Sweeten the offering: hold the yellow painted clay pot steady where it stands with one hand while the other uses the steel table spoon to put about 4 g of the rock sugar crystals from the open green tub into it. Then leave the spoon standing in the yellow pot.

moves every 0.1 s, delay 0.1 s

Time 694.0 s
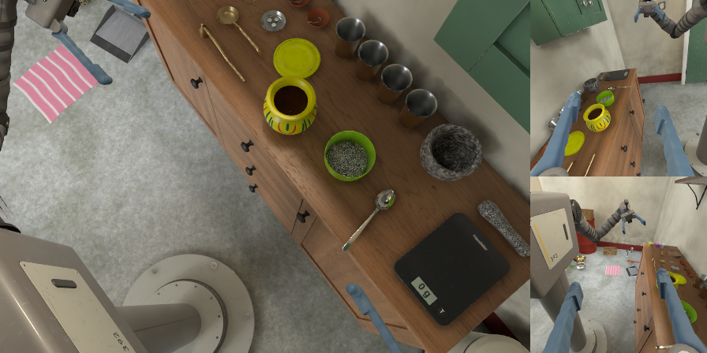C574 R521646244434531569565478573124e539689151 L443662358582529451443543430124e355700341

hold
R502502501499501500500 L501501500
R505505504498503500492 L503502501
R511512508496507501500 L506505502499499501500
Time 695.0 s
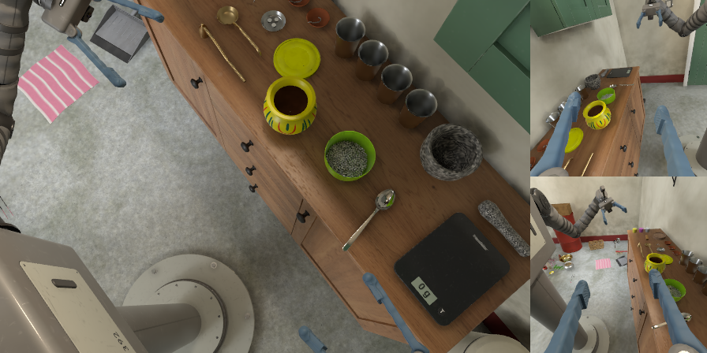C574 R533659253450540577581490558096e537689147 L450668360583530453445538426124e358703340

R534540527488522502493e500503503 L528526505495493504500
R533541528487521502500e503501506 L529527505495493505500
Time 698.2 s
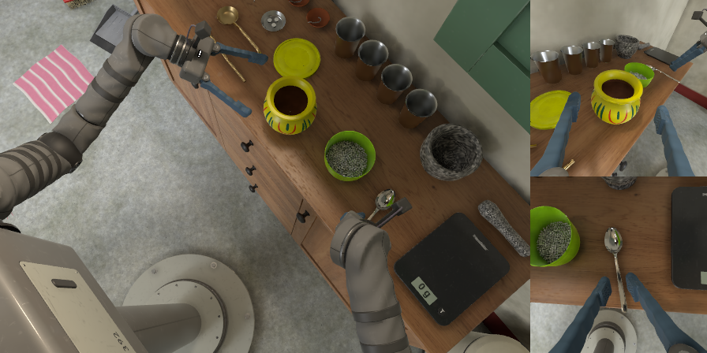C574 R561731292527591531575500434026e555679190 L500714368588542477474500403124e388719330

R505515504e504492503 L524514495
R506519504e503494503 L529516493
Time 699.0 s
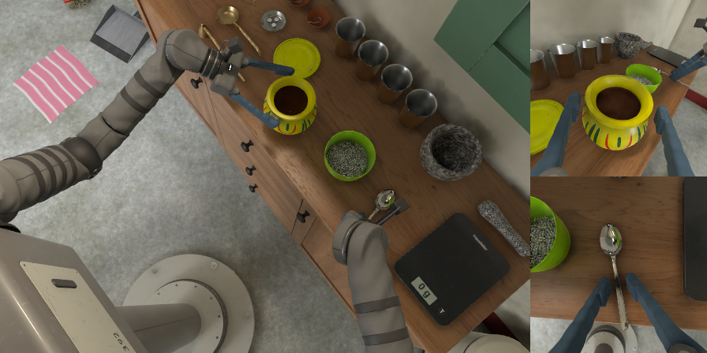C574 R563742295527591531575500434026e556676192 L517722364588542477474500403124e402720327

R501505500 L512503496
L507501498
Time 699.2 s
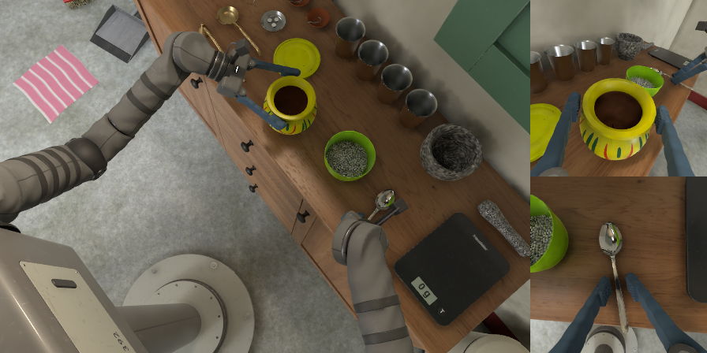C574 R563743295527591531575500434026e556676192 L520722364588542477474500403124e403720326

hold
hold
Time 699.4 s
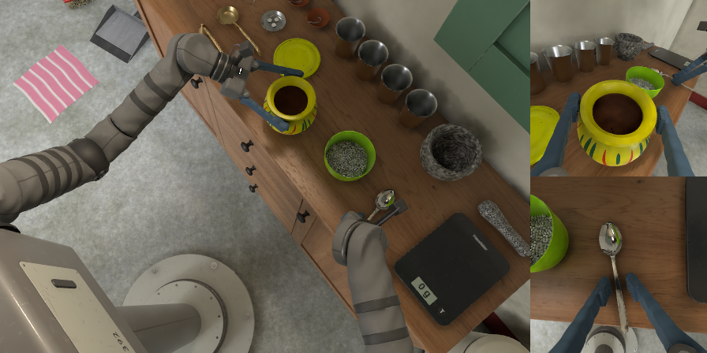C574 R563743295526591531575500434026e556676192 L521722363588542477474500403124e404720326

hold
R500503500500500500490 L500500500500500500483
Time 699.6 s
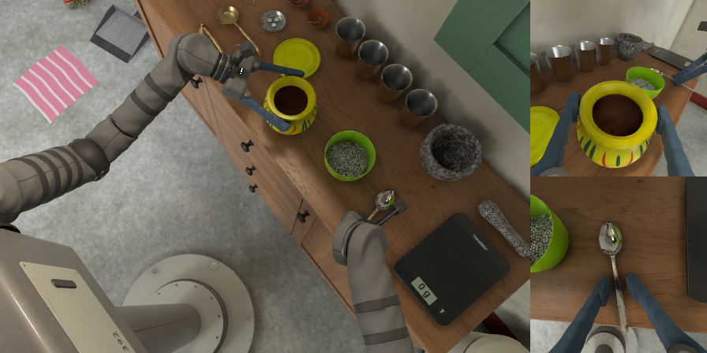C574 R563743295526591531575500434026e556676192 L521722363588542477475500403124e404720326

R500503500500500500490
R500503500500500500490
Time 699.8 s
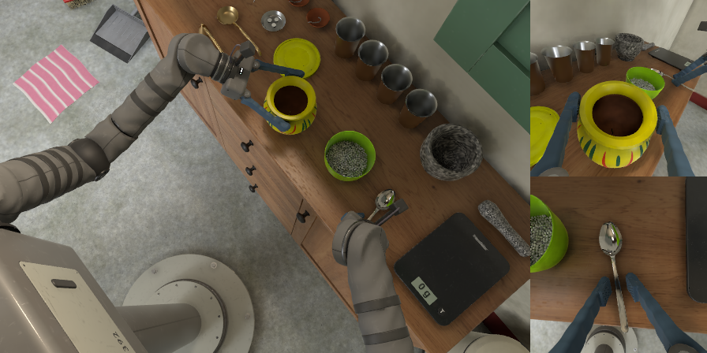C574 R563743295526591531575500434026e556676192 L522722363588542477475500403123e404720326

hold
R500503500500500500480
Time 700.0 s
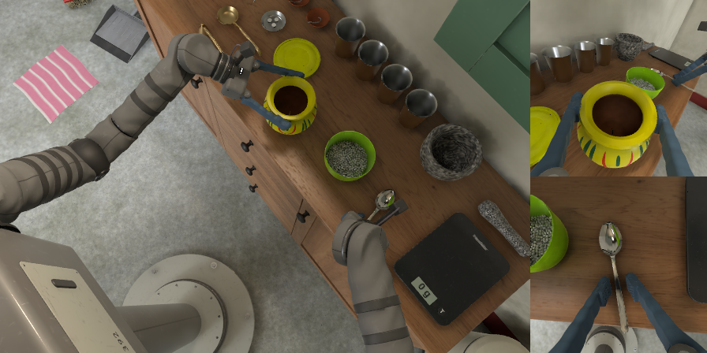C574 R563743295527591531575500434016e556676192 L522722363588542477475500403115e404720326

L500500500500500500492
hold
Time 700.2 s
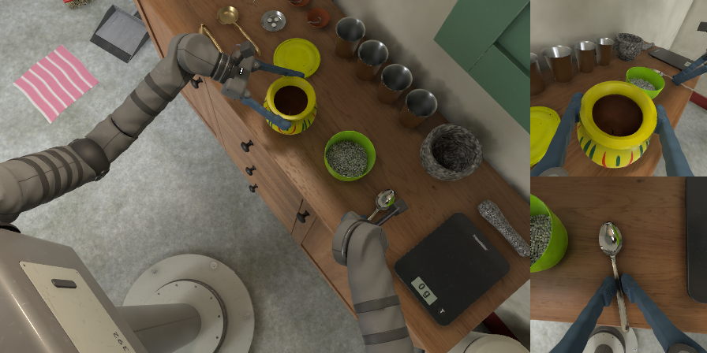C574 R563744295526591531575500434008e556676192 L521722363588542477475500403115e404720326

hold
hold
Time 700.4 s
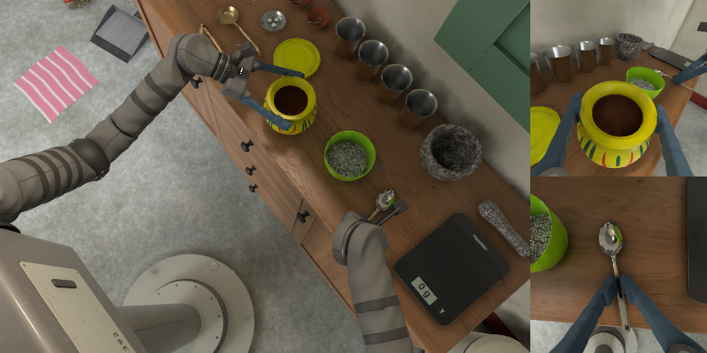C574 R563744295527591531575500434007e556676192 L521722363588542477475500403115e404720326

hold
R500497500499499499500
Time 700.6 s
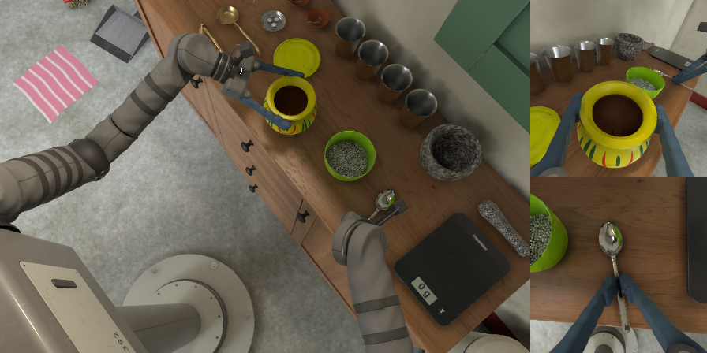C574 R563744295526591531575500434007e556676192 L521722363588542477475500403115e404720326

R500492500498498499500
R501481499496495498500
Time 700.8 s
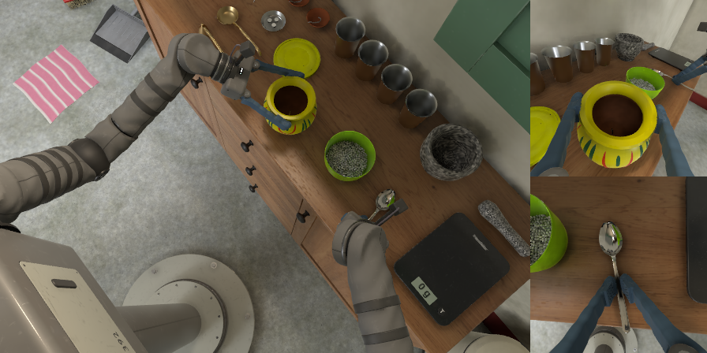C574 R563743295527591530576499435007e556675192 L522722363588542477475500403115e404720326

R503472499493492497500
R504463499489488496500
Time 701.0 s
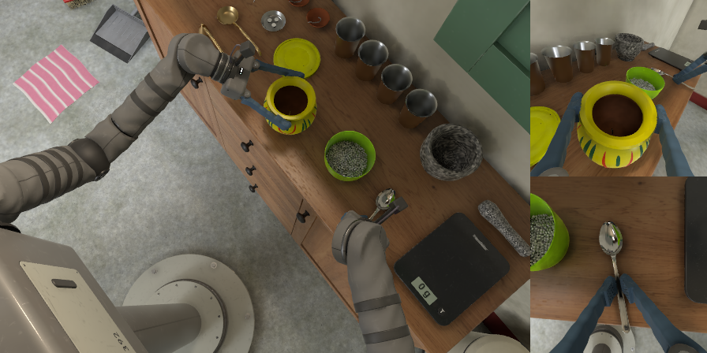C574 R563740294527592529578497437007e558672193 L522722363588542477475500403115e404720326

R505460499486485495500
R505458500485483494500
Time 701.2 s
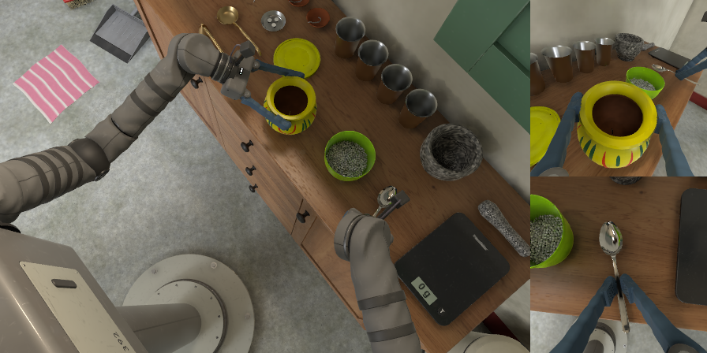C574 R564734294528593525582491443007e559666196 L522722363588542477475500403115e404720326

R505460500484483494500
R504466503484483494500
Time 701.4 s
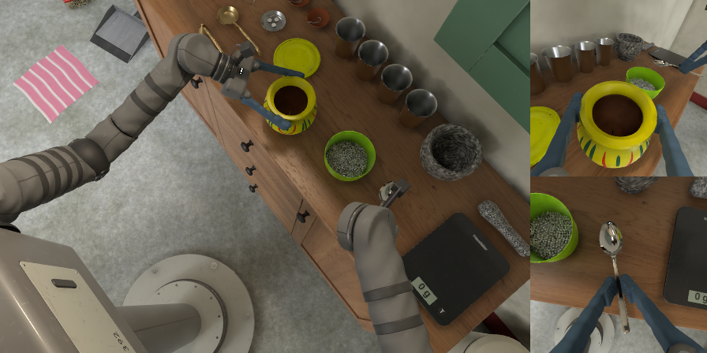C574 R565727294529594520586484452007e561660200 L522722363588542477475500403115e404720326

R503474506484483494500
R502482508484483493500
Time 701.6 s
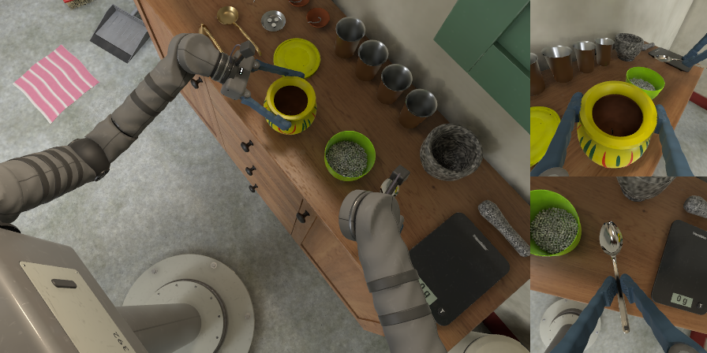C574 R565722295530594514590477463007e561654204 L522722363588542477475500403115e404720326

R501488510485483493500
R500491512485482493500
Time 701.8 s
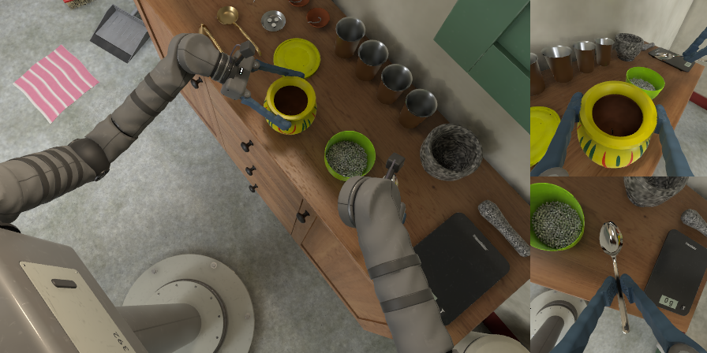C574 R566719296533594509592470475007e560650210 L522722363588542477475500403115e404720326

R500493513485482494500e492471536
R500493515484482494500e490470537
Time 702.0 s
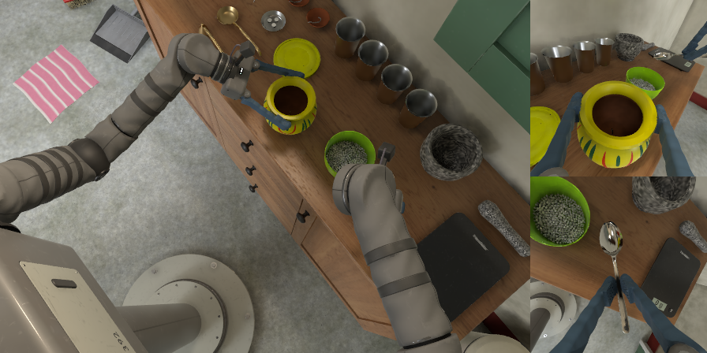C574 R566718298536593505593465487007e559646215 L522722363588542477475500403115e404720326

R499492516484483493500
R499492517485483493500
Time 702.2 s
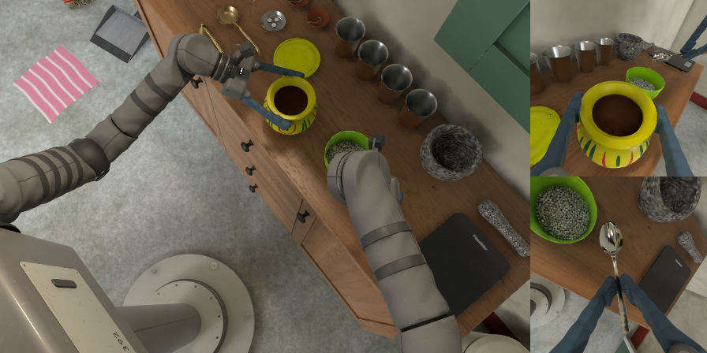C574 R566717301539592500592461500007e557641222 L522722363588542477475500403115e404720326

R498492518485483493500
R498492519485482494500
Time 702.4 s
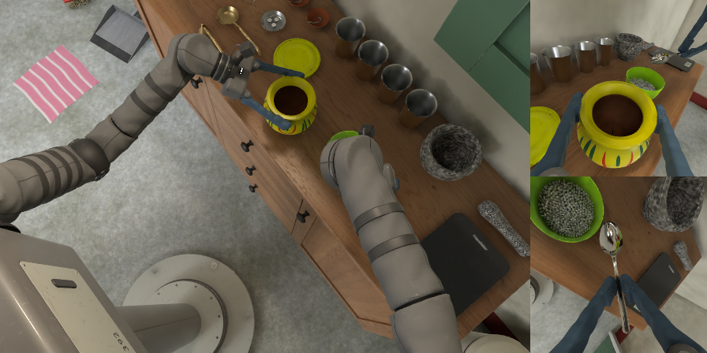C574 R565716303543590496590458513007e555638228 L522722363588542477475500403115e404720326

R497492521485482494500
R497492521485483494500
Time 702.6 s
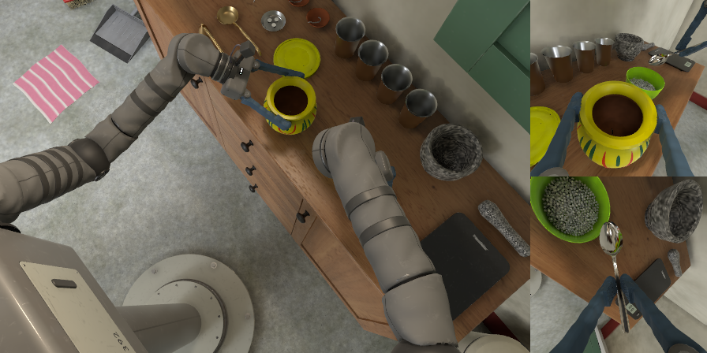C574 R565714307547588493586456526007e552635234 L522722363588542477475500403115e404720326

R497493521486484494500
R497494518489487495500
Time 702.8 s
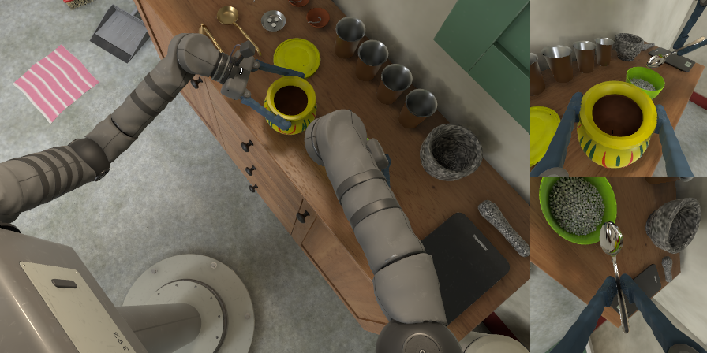C574 R564713310551586490582456538007e548633240 L522722363588542477475500403115e404720326

R497496513492491496500
R498498507496495498500
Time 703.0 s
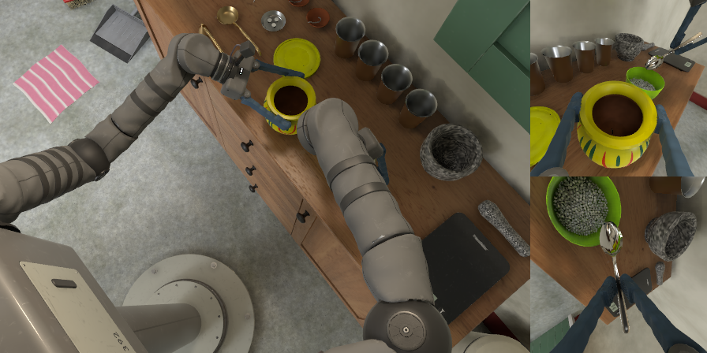C574 R564712313554583488577456547007e545632244 L522722363588542477475500403115e404720326

hold
hold
